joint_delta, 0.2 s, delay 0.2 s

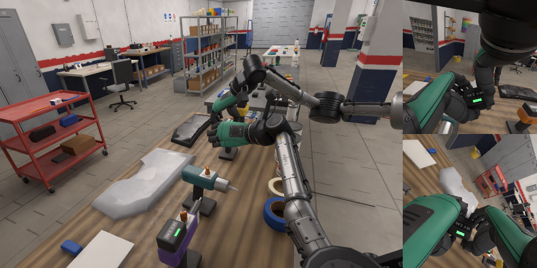R joints 70 31 -47 89 38 -103 25, 570 -197 1205, -11 -27 -96, 99 5 -12, 41, tips 14 22 124, 21 84 125, 4 72 125, -12 72 122, -28 75 109. L joints 71 11 -75 91 14 -64 118, 569 -164 1192, 38 -66 -64, -92 -35 -19, 48, tips 15 -13 124, 21 -77 125, 4 -77 125, -13 -76 122, -28 -74 109. Torso joints 399. Camera 393 415 1526, 36 -80 -48, -92 -39 -4

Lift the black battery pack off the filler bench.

R500500501500500499501485t504529492i498472494m501499500r500500500l500500500 L500501500502500499501483t502464491i499520496m500512498r501505499l500504500
